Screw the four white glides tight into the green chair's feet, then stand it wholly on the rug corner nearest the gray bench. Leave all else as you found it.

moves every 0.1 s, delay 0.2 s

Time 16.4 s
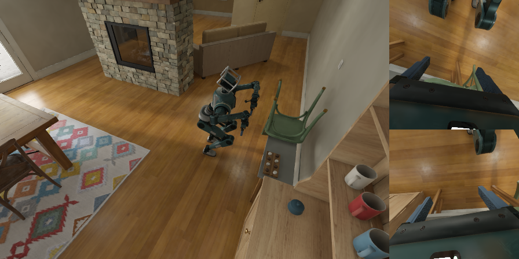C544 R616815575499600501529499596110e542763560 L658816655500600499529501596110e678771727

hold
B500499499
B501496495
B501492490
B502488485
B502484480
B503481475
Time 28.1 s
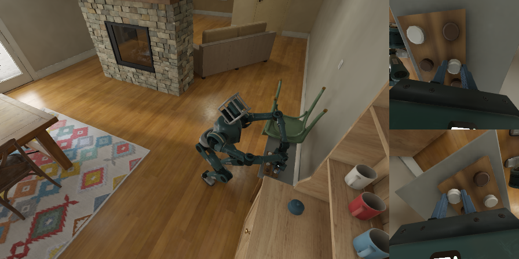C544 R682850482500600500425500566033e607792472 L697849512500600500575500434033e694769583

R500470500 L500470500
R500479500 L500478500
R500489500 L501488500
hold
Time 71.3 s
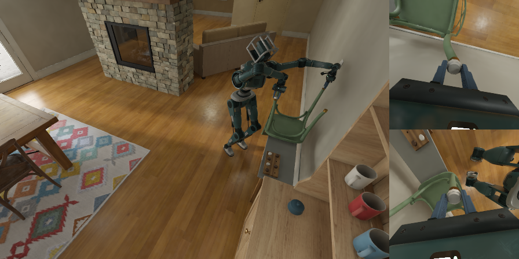C544 R691742614499600500423499563033e625659591 L833741662500600500544500590033e777697712

R502499500500502499517 L500500500500502500517
hold
hold
hold
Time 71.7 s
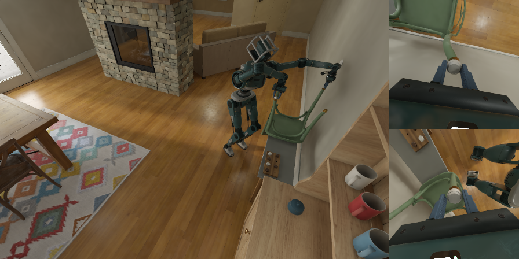C544 R691742614500600500424500565048e625659591 L833741662500600500545500589042e777697712

R500499500500499500500 L500499500500500500500
R500490500500495500500 L500490500500495500500
R499479500500487500500 L500479500500487500500
R499469500500473500500 L500469500500473500500e498484492
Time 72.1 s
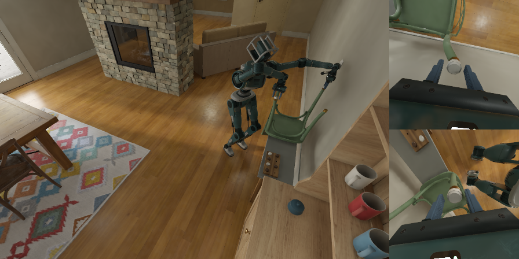C544 R691740614500600500422500562050e624658591 L833739662500600500543500590050e777696711

R499466500499462500500 L500465500500461500500
R500472500499461500500 L500471500501460500500
R500480500500466501500 L500480500501466500500
R500489500500479501500 L501490500500480500500
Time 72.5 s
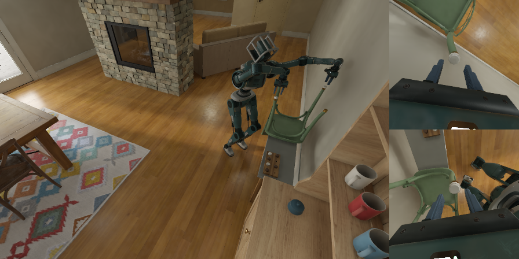C544 R691727614501600500402501519050e621659589 L833726662500600500496500600050e776690708

R500497500 L500497500
L500500500500499500500
hold
hold
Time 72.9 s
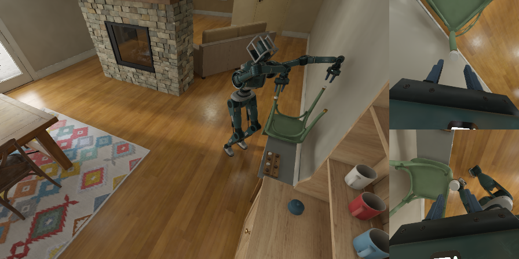C544 R691724614500600500400500501050e621660588 L833723662500600500478500598050e776689706

B500499501
B501497502
B501495503
B502492504
